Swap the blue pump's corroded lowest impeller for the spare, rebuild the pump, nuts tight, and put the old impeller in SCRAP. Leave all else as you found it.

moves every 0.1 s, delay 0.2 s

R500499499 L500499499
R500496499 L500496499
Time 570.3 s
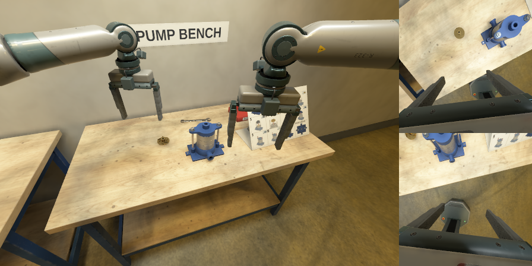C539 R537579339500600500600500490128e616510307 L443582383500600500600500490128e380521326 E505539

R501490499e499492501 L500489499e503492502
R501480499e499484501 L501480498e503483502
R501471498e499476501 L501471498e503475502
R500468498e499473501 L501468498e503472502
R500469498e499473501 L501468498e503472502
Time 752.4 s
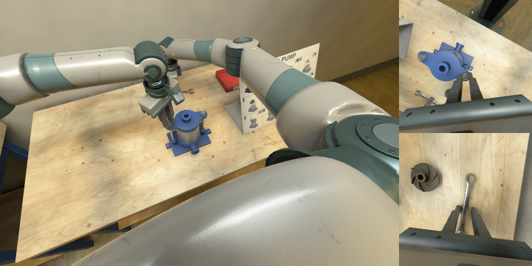C560 R464667416500600500480500598034e531577367 L468626338500600500435500424018e390551306 E472560

L499499499501574500500
L499499499501570500500
L499499498500552500500
hold
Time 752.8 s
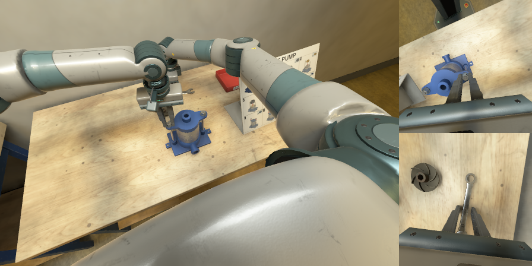C560 R464667416500600500480500598034e531577367 L468626338500600500400500495018e390549306 E472560

hold
hold
hold
hold
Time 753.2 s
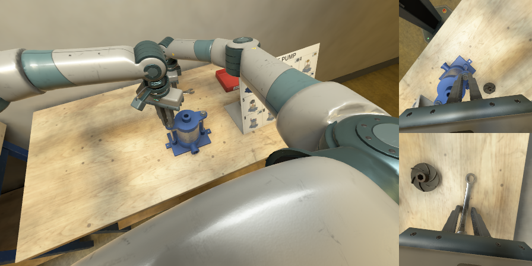C560 R464667416500600500480500598034e531577367 L468626338500600500405500530016e390548306 E472560

L499499498500481500510
L499499498500461500507
L499499498500445500500e500501500
L500498499500440500500
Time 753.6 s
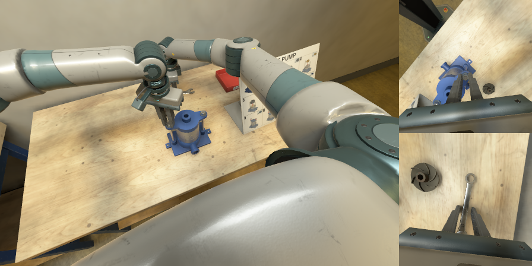C560 R464667416500600500480500598034e531577367 L468626338500600500402500522026e390548306 E472560

L500498499500438500500
L500499499500441500500
L500499498500456500500
hold
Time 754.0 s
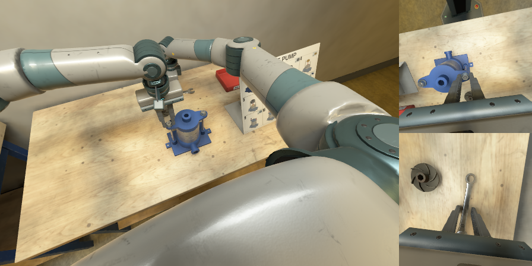C560 R464667416500600500480500598034e531576367 L468625338500600500409500458023e390548306 E472560

hold
hold
hold
hold
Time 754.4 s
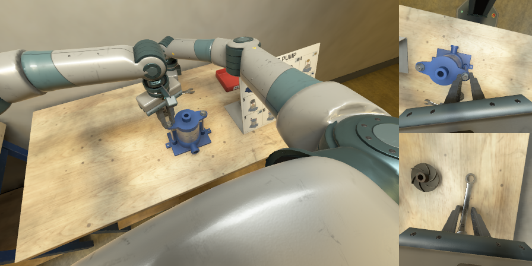C560 R464667416500600500480500598034e531576367 L468625338500600500426500433023e390549306 E472560

L500500499500519500477
L500500499500539500500
L499500499500554500500
L499500499500560500500
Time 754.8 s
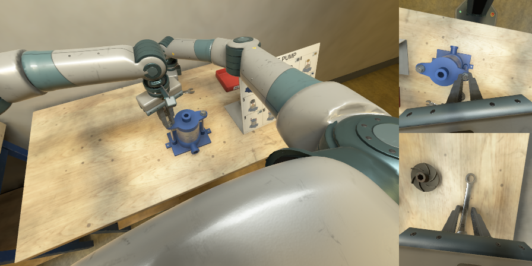C560 R464667416500600500480500598034e531576367 L468625338500600500420500440016e390549306 E472560

L499500499500562500500e502497501
L499500499500560500500
L499501499501545500500
hold
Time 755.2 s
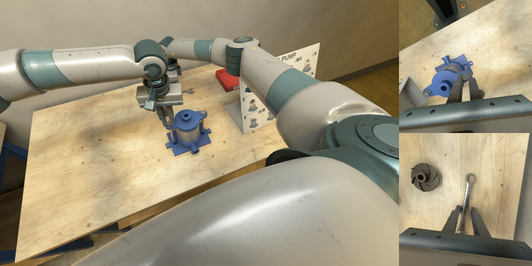C560 R464667416500600500480500598034e531577367 L468625339500600500400500500016e390549307 E472560

hold
L499500498
hold
hold
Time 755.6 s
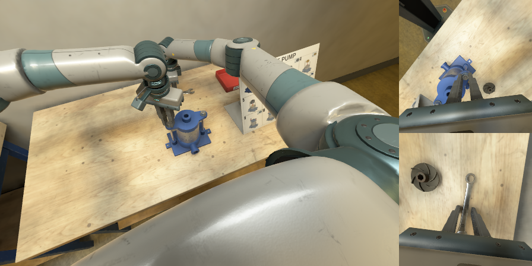C560 R464667416500600500480500598034e531577367 L468626339500600500404500529017e390548307 E472560

R500498499500500500466 L499500498500501500512
hold
hold
hold
R500491498 L500491498
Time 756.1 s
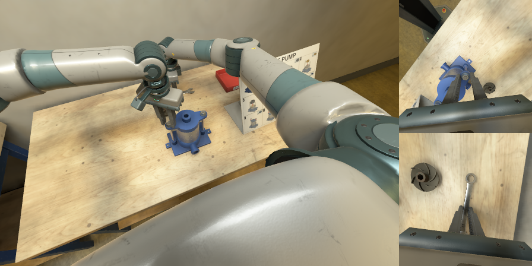C560 R464667416500600500480500598018e531577367 L468626338500600500405500530029e390548306 E472560

R500478497501499500500 L500479498
R498463492501488500500 L491465497500499500500
R496450484500469500500 L477457495500497500500
R494449475500451499500 L457460493500495500500e466472478
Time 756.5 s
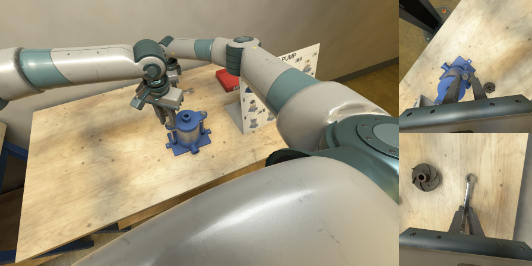C560 R464665416500600500480500598017e532576367 L468624338500600500405500531029e390547306 E472560

R491456468500438499500 L438473490500494500500e451481466
R490467465500432499500 L425486488500493500500
R490476464499429499500 L418495487499492500500
R490479464499428499500 L416498487499491500500
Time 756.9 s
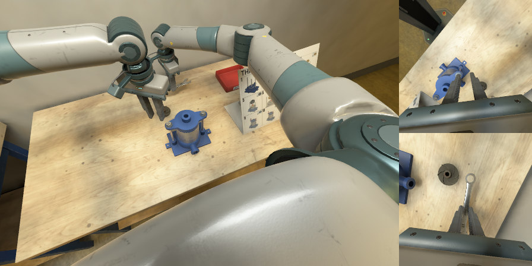C560 R462651410500600501440499580017e537568370 L457612337500600501404500527029e380539300 E472560

R491481464499428500500 L415499487499491501500
R491481464499428500500 L415500487500491501500e452502444
R491480464500428500500 L415500487500491501500e456500442
R491481464500428500500e494487502 L414500487500491501500e461500443
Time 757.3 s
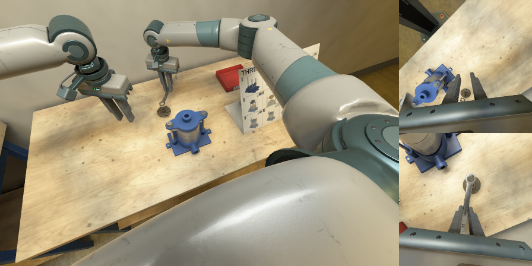C560 R459644399500600501401500514017e539563372 L431611334501600500402501518029e362539284 E472560

R490482464500428499500 L414500487500491501500e466501444
R490480465500428499500 L415499487500491500500
R491481464499428499500 L417500487500491500500
R491481465499428500500 L426500488500492501500
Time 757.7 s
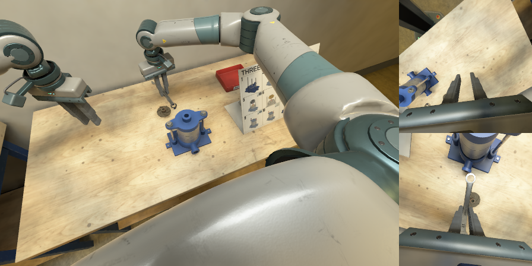C560 R456638389500600501421500438017e540559373 L403611331500600500400500508029e348539266 E472560

R491481465499428500500 L440499490500493501500
R492481465499428500500 L459499493
R492481465500428500500 L478499496500497501500
R492481465500428500500
